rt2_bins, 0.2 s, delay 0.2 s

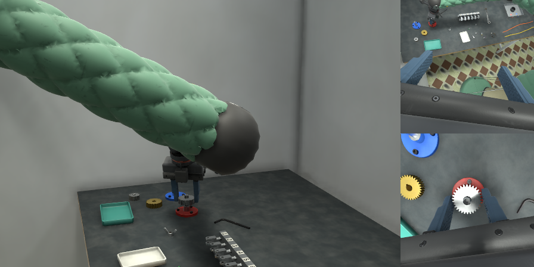R 801 -387 49, 25 5 -97, 17 -98 0, 47. L 451 8 638, 11 -67 -73, -98 -20 4, 110. Camera -383 -874 530, 91 34 -23, 35 -94 -1

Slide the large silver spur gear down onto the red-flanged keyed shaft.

0 128 128 124 128 128 128 179 128 128 128 128 128 128 0
